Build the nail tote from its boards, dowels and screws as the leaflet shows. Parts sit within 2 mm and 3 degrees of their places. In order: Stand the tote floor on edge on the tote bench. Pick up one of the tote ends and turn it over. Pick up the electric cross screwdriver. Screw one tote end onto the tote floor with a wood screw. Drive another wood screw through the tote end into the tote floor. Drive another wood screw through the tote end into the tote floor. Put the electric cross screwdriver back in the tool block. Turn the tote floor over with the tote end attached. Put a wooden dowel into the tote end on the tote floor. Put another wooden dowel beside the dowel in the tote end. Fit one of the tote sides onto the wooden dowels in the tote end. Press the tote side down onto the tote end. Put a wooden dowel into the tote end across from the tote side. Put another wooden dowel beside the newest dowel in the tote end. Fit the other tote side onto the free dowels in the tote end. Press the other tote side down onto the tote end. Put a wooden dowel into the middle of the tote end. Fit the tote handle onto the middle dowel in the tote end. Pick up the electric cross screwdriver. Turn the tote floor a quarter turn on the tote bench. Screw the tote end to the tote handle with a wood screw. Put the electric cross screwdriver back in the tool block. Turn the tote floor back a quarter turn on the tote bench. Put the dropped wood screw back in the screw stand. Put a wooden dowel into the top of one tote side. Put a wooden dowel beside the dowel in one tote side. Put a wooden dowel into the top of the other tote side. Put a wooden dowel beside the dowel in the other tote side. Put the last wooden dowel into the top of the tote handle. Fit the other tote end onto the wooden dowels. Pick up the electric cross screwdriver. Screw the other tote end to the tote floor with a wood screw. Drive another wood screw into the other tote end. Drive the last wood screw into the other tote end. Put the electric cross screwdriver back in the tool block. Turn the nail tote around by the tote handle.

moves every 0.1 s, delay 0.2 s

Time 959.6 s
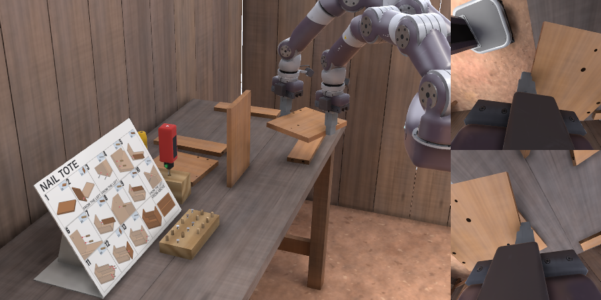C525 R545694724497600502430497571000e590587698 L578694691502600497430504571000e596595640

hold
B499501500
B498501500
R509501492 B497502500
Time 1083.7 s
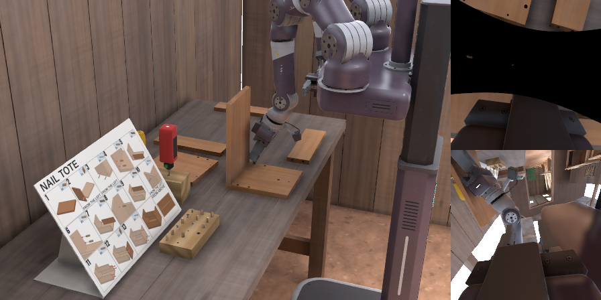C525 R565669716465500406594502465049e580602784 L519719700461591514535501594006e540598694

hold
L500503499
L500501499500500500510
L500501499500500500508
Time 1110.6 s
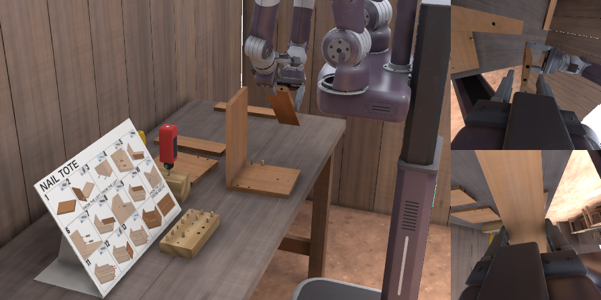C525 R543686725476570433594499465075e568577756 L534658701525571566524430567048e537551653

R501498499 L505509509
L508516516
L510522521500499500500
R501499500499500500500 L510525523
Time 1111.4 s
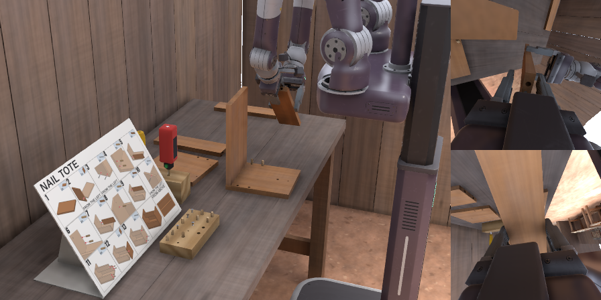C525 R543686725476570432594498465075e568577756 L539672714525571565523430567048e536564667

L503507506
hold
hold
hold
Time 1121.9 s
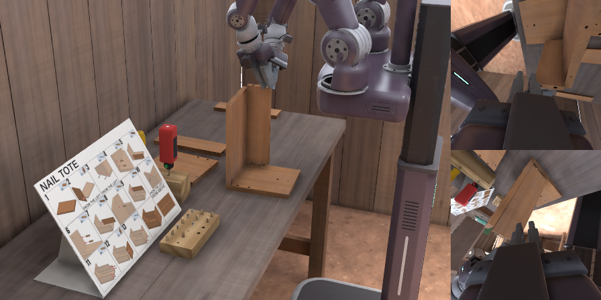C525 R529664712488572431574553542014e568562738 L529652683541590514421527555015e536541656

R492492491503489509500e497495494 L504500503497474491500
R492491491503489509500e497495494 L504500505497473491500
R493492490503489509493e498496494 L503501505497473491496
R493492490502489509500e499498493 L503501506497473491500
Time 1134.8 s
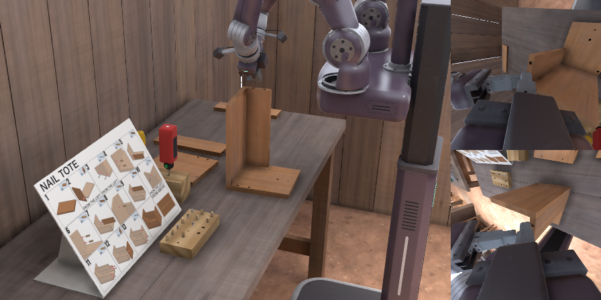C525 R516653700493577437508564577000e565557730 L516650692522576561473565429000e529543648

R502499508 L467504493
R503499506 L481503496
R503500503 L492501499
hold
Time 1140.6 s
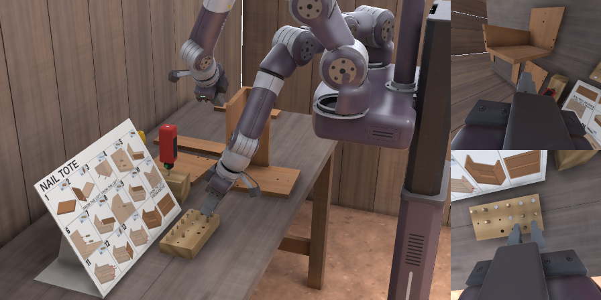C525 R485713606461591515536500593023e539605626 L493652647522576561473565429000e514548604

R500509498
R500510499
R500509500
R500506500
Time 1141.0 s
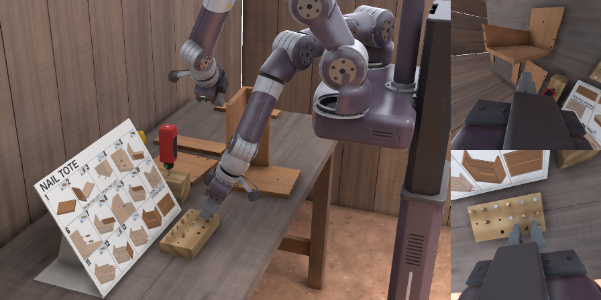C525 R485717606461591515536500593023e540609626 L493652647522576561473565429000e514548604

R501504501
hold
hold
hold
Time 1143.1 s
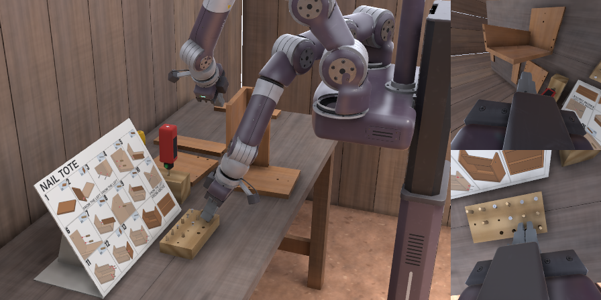C525 R485716606461591515536500593006e539607626 L493652647522576561473565429000e514548604

R513479531
R518486543500498500500
R521493552501498500500
R523498556501498500500
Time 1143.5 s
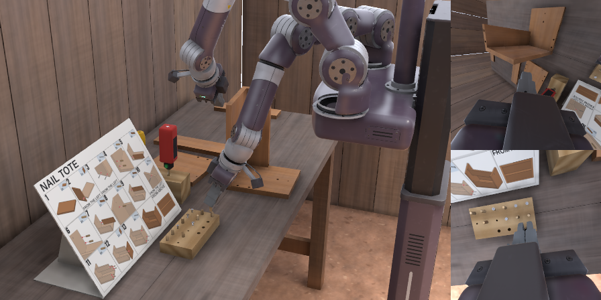C525 R488707614460591514534501594006e538593630 L493652647522576561473565429000e514548604

R523500556501498500500
R524502556
R523503556500499500500
R522503554
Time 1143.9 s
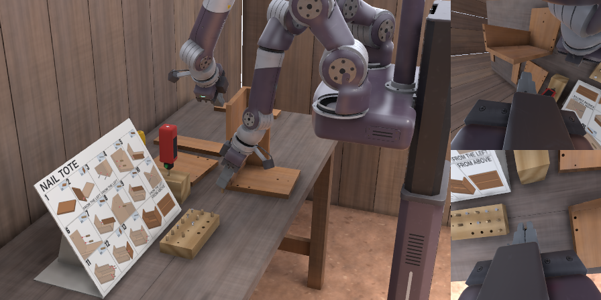C525 R496706637460591513531500595006e537587642 L493652647522576561473565429000e514548604

R520504548
R516510537
R511516525
R506518513
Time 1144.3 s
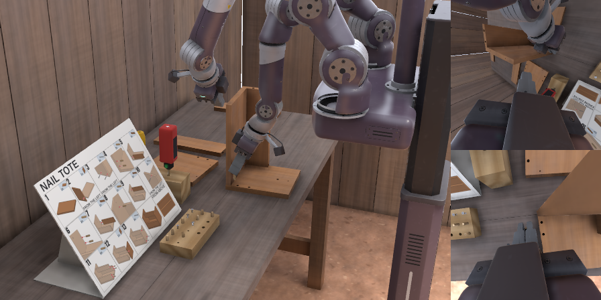C525 R505708658460591512530501595006e536588655 L493652647522576561473565429000e514548603

R503517504
R500512500
R501507500500499500500
hold
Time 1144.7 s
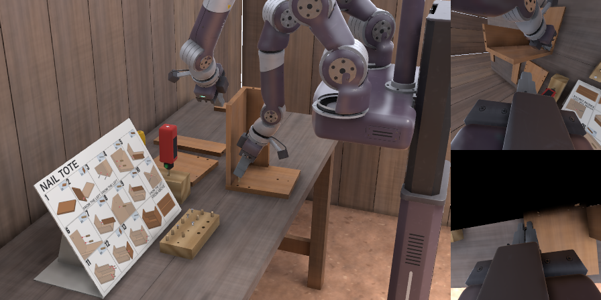C525 R507716663460591513531500595006e534595657 L493652647522576561473565429000e514548604

hold
hold
R500499502501500500500
R499499503
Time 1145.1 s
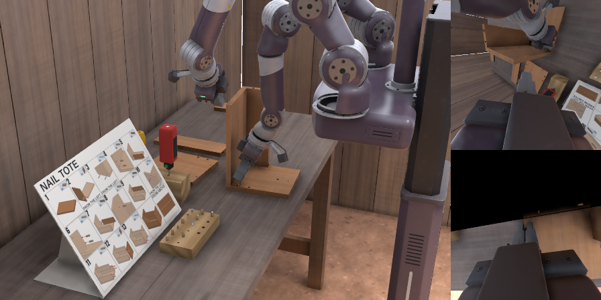C525 R506717663460591512530500595006e534595657 L493652647522576561473565429000e514548604

R499499503501501501500
R500499501
R501499500500500500500
hold
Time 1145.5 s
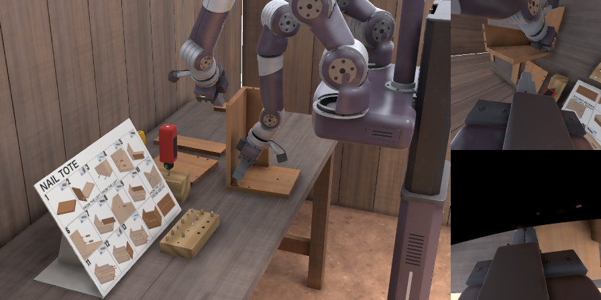C525 R506717664459590514530499595006e534595657 L493652647522576561473565429000e514548604

hold
R500501501
R499503502
R499504502
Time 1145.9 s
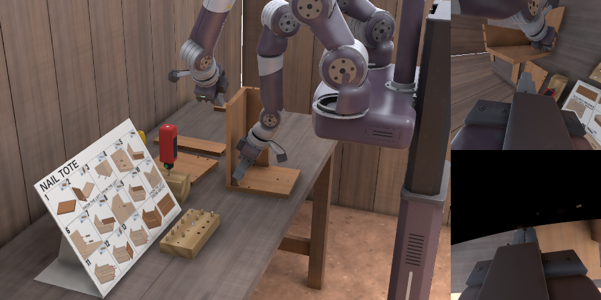C525 R506717664460590513530499595006e534595658 L493652647522576561473565429000e514548604

R500504501
R501503500
hold
hold
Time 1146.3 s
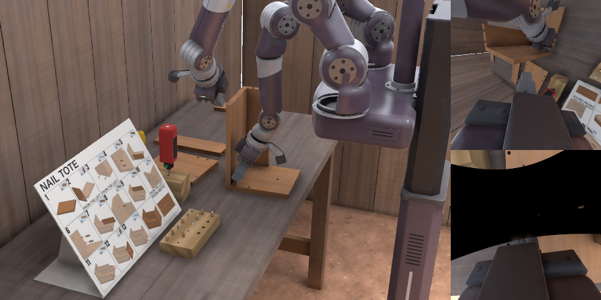C525 R505719664459590513530499595006e533597658 L493652647522576561473565429000e514548604

hold
R501502501
R501503501
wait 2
R501503501
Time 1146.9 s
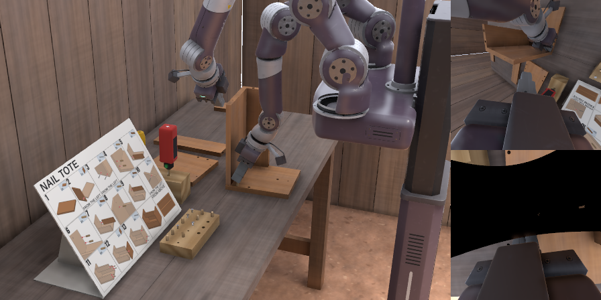C525 R505719664459590513530499595006e533598658 L493652647522576561473565429000e513548604

R501505501
R501507501
R501508501
hold
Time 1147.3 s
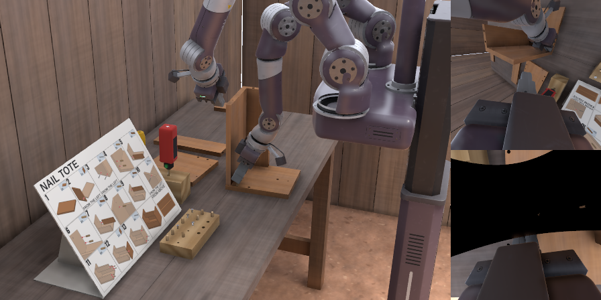C525 R505720664459590513530499595006e533598658 L493652647522576561473565429000e513548604

hold
R501504501500500499500
R501502501500500499510
R501502501500500499508
hold
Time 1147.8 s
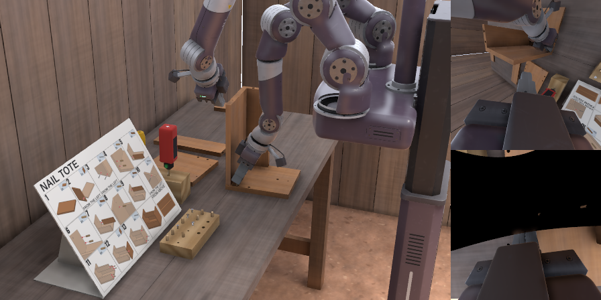C525 R505720664459590514530499595006e533599658 L493652647522576561473565429000e513548604

hold
R503497500
R503492499
R503486499499500500500
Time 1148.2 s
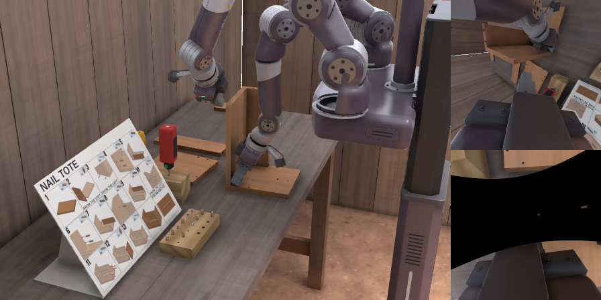C525 R505721664460591514530499595014e533599658 L493652647522576561473565429000e514548604

R503487500
R502491500
hold
hold
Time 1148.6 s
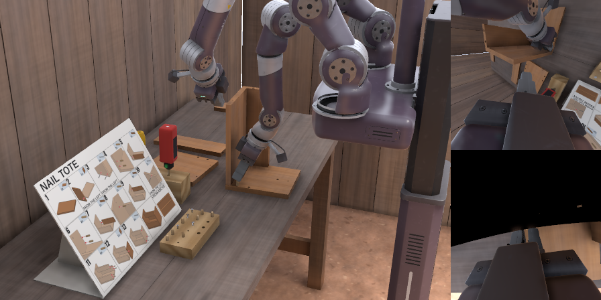C525 R506717664460591513530500595014e534594658 L493652647522576561473565429000e514548604

hold
R501499501500500501486
hold
R501499500500500500500
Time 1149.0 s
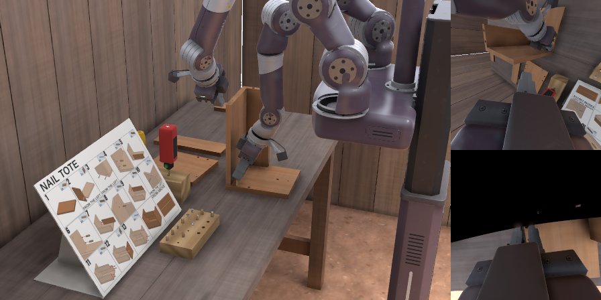C525 R506716664460591513530500595009e534594658 L493652647522576561473565429000e514548604

hold
R501502500
R501505501
R501507501
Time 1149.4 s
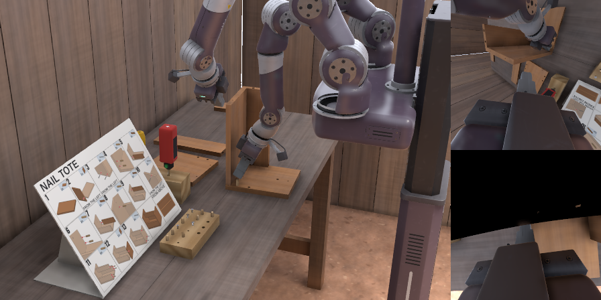C525 R506716664460591513530500595000e534594658 L493652647522576561473565429000e514548604

R501507500
R501507500
R501507500
R501509500
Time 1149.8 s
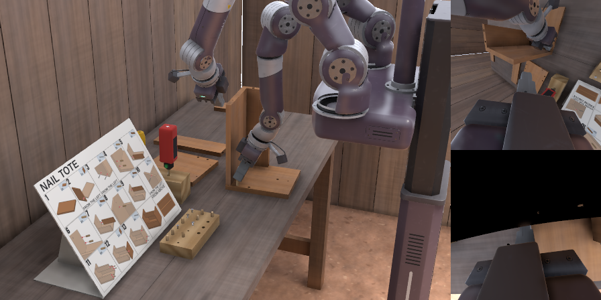C525 R506719664460591513530500595000e534597658 L493652647522576561473565429000e514548604

hold
hold
R501504500499499499510
R501499500
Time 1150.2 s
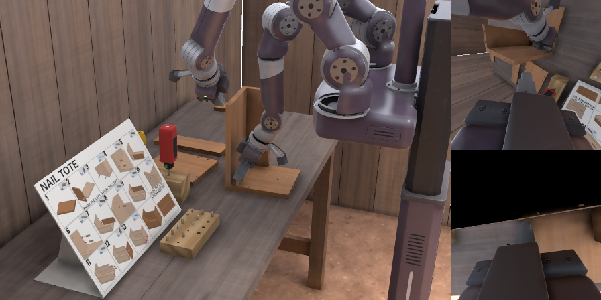C525 R506719664459590513530500595000e534598657 L493652647522576561473565429000e513548604

R499489497500500499500
R497476492
R495475480
R491480468500501500505
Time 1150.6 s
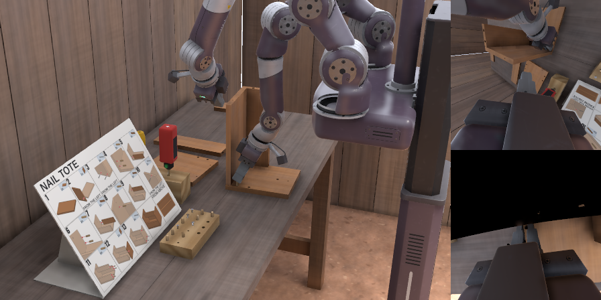C525 R505716663460591513530500595010e534593657 L492652647522576561473565429000e514548604

R486488457
R482495450500502500505
R481499447499502500500
R481500448499503500500
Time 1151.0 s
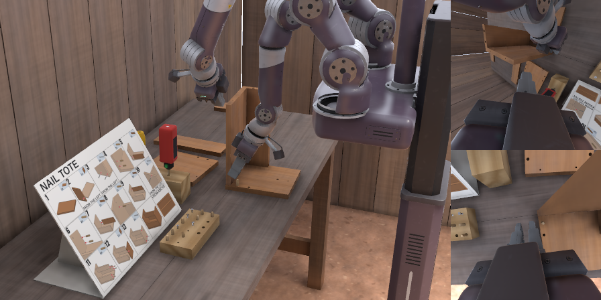C525 R501709649460590514531499595020e536589645 L493652647522576561473565429000e514548604

R482499449
R482499450500502500500
R483501456
R486505464499501500503
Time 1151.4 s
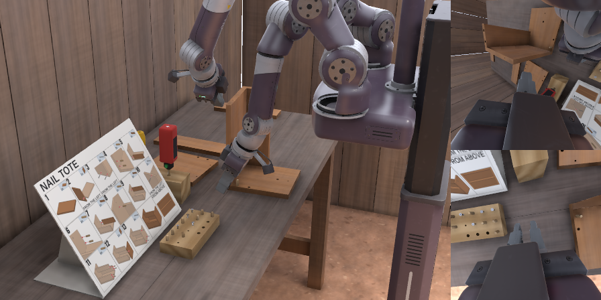C525 R493710626460591515534499594020e537593632 L493652647522576561473565429000e514548604

R491507477
R496507488
R499504497
hold
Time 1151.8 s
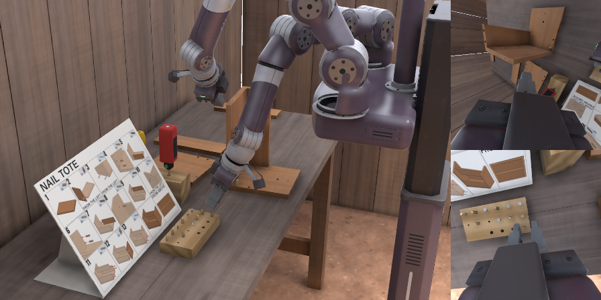C525 R488712613461591516536499593023e538601628 L493652647522576561473565429000e514548604

R500499501
hold
hold
R501502501
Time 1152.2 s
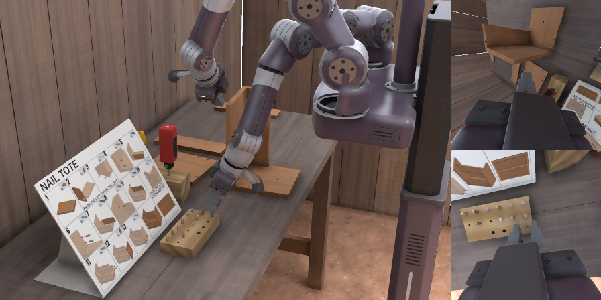C525 R488713612461591515536500593023e538601628 L493652647522576561473565429000e514548604

R501506501
R502510501
R502511501
R501508501
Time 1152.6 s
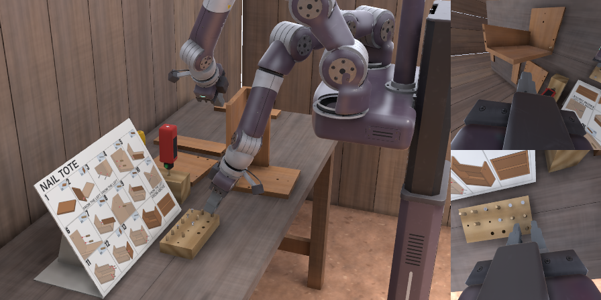C525 R488716612461591515536500593023e538604628 L493652647522576561473565429000e514548604

R501505501
R501502500
hold
hold
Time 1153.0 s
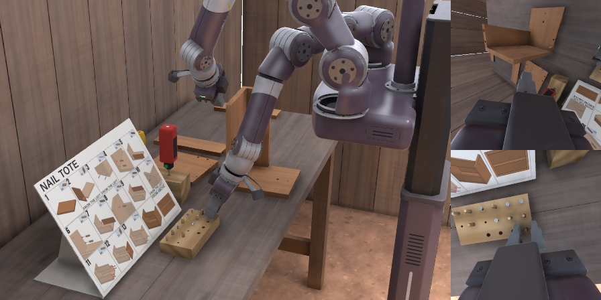C525 R488719612461591515536500593023e538607628 L493652647522576561473565429000e514548604

R501499501
R501499501500500500477
hold
hold
hold
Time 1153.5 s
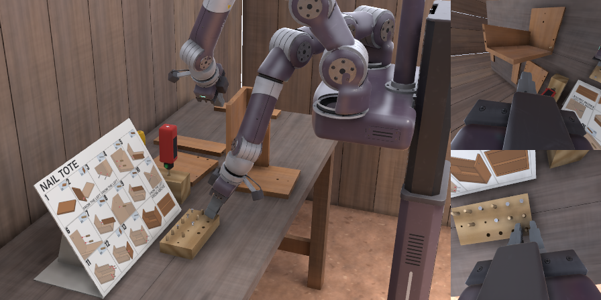C525 R488719612461591515536500593006e538607628 L493652647522576561473565429000e514548604

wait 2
R501496501
R502492501
R502485502
R504480506
R509479515
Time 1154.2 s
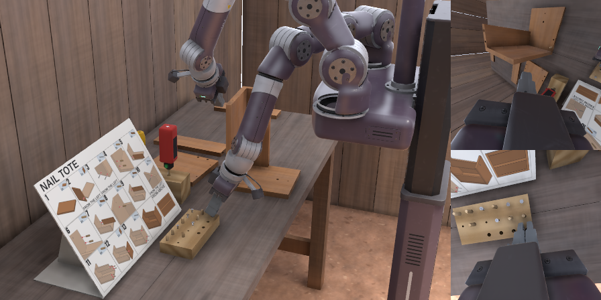C525 R488717613461591515535500594006e538604628 L493652647522576561473565429000e514548604

R515482525
R521488536501499500500
R526494545501498500500
R529498549501498500500
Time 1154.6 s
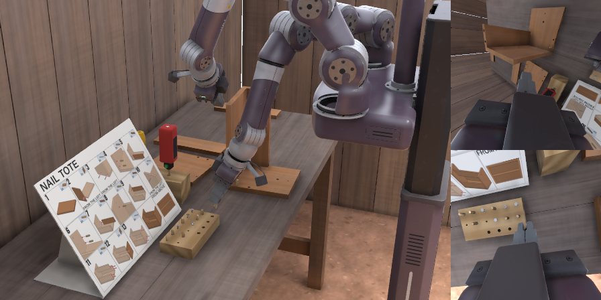C525 R491709620460591515535500594006e538592631 L493652647522576561473565429000e514548604

R529499548501498500500
R529499548
R530499549500499500500
R528501546500499500500
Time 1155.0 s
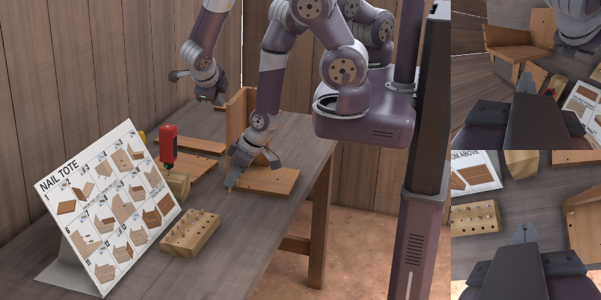C525 R502708639460590514532499595006e538587641 L493652647522576561473565429000e514548604

R525504540501499500500
R519511530501499500500
R512516519
R506518509
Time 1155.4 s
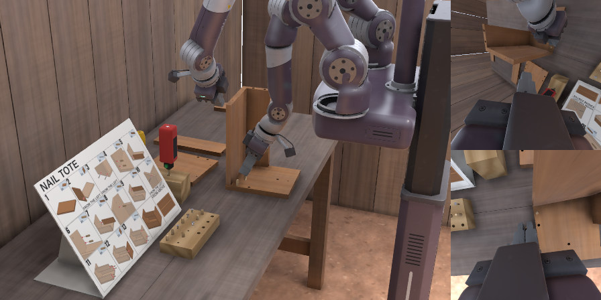C525 R513709657460591513530499595006e537588651 L493652647522576561473565429000e514548604

R502516503
R502512501
R501506500
hold
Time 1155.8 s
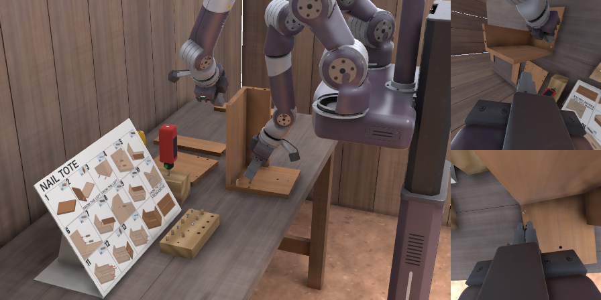C525 R514716661460590514530499595006e536595652 L493652647522576561473565429000e514548604

R501500500
hold
hold
R499499501
R498500502
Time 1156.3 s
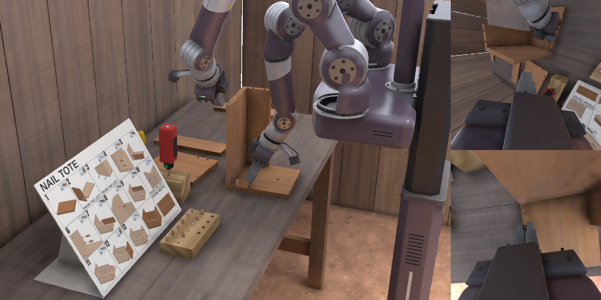C525 R515717661460590514530499595006e536596652 L493652647522576561473565429000e514548604

R499502502
R500503502
R501503501
R501502500
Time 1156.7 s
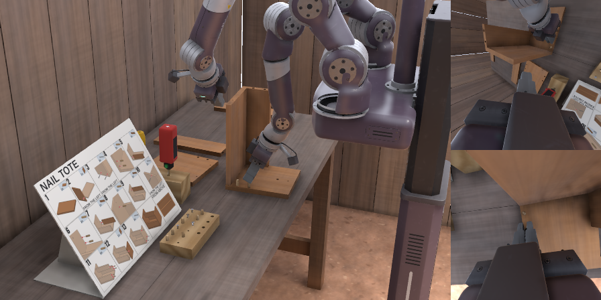C525 R514718662460590514530499595006e535597653 L493652647522576561473565429000e514548604

R501501500
R501501501
hold
hold
R501503501
